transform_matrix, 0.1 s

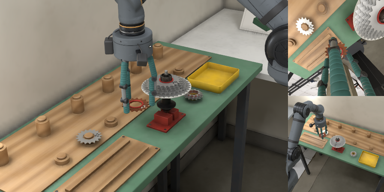R 619 -17 142, -1 1 -100, 3 -100 -1, 72. Base. Camera -37 899 775, 50 -72 -48, -83 -55 -3
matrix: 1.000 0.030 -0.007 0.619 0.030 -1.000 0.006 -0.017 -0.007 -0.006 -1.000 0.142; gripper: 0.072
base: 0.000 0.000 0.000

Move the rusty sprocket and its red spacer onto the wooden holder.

matrix: 1.000 0.003 0.002 0.620 0.003 -1.000 0.005 0.011 0.002 -0.005 -1.000 0.118; gripper: 0.066
